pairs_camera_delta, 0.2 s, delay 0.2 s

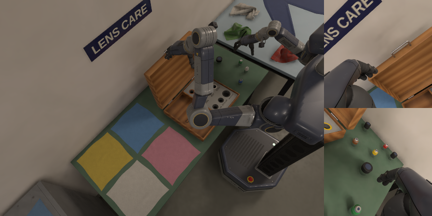R 535 -369 1384, 11 47 87, -89 -35 30, 96, tips 15 -11 123, 23 102 125, 6 104 125, -10 40 66, -21 39 60. L 91 -215 949, 11 47 87, 75 54 -39, 96, tips 15 12 123, 21 -106 124, 4 -106 125, -13 -107 122, -28 -104 102. Base. Camera 1224, -11 -47 -87

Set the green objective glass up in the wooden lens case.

R: position x=+2 y=+8 z=+15 grip=-37 thumb thumb_x=+0 thumb_y=+21 thumb_z=+1 index index_x=+0 index_y=-23 index_z=+0 middle middle_x=+0 middle_y=-21 middle_z=+0 ring ring_x=+0 ring_y=+0 ring_z=+0 little little_x=+1 little_y=-1 little_z=+0 | L: position x=+0 y=+0 z=+0 rotation rx=+0.0 ry=+0.0 rz=+0.0 | base forward=+0 left=+0 turn_left=+0.0
